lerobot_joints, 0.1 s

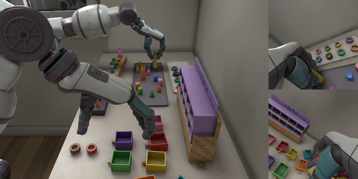R joints 36 23 -25 110 18 -93 30, 685 -154 228, 0 0 -100, 100 0 0, 119, tips 21 -14 152, 30 130 154, 6 130 155. L joints 39 31 -10 71 21 -63 17, 814 508 100, 3 1 -100, -95 -30 -3, 12, tips 22 -41 153, 33 -73 155, 8 -74 154. Torso joints 569. Base. Camera 752 -498 554, -4 83 -55, 100 2 -4
{"right_j1.pos": 36.1, "right_j2.pos": 23.5, "right_j3.pos": -25.0, "right_j4.pos": 110.3, "right_j5.pos": 17.6, "right_j6.pos": -92.6, "right_j7.pos": 30.2, "right_grip.pos": 100, "right_thumb_x.pos": 21.3, "right_thumb_y.pos": -13.5, "right_thumb_z.pos": 151.9, "right_index_x.pos": 30.0, "right_index_y.pos": 129.6, "right_index_z.pos": 153.6, "right_middle_x.pos": 5.7, "right_middle_y.pos": 130.2, "right_middle_z.pos": 154.5, "left_j1.pos": 38.7, "left_j2.pos": 31.4, "left_j3.pos": -10.0, "left_j4.pos": 70.5, "left_j5.pos": 21.2, "left_j6.pos": -62.9, "left_j7.pos": 17.3, "left_grip.pos": 10, "left_thumb_x.pos": 22.1, "left_thumb_y.pos": -40.8, "left_thumb_z.pos": 152.9, "left_index_x.pos": 33.3, "left_index_y.pos": -73.1, "left_index_z.pos": 154.5, "left_middle_x.pos": 8.5, "left_middle_y.pos": -73.9, "left_middle_z.pos": 154.3, "t1.pos": 568.6, "forward.pos": 0.0, "left.pos": 0.0, "turn_left.pos": 0.0}

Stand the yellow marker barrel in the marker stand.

{"right_j1.pos": 36.1, "right_j2.pos": 23.5, "right_j3.pos": -25.0, "right_j4.pos": 110.3, "right_j5.pos": 17.5, "right_j6.pos": -92.7, "right_j7.pos": 30.2, "right_grip.pos": 100, "right_thumb_x.pos": 21.2, "right_thumb_y.pos": -13.5, "right_thumb_z.pos": 151.9, "right_index_x.pos": 30.0, "right_index_y.pos": 129.5, "right_index_z.pos": 153.6, "right_middle_x.pos": 5.7, "right_middle_y.pos": 130.2, "right_middle_z.pos": 154.5, "left_j1.pos": 32.8, "left_j2.pos": 35.2, "left_j3.pos": -6.8, "left_j4.pos": 81.1, "left_j5.pos": 23.7, "left_j6.pos": -68.1, "left_j7.pos": 18.8, "left_grip.pos": 0, "left_thumb_x.pos": 22.1, "left_thumb_y.pos": -50.3, "left_thumb_z.pos": 150.4, "left_index_x.pos": 33.0, "left_index_y.pos": -68.8, "left_index_z.pos": 153.0, "left_middle_x.pos": 8.2, "left_middle_y.pos": -69.5, "left_middle_z.pos": 152.7, "t1.pos": 568.5, "forward.pos": 0.0, "left.pos": 0.1, "turn_left.pos": 0.0}
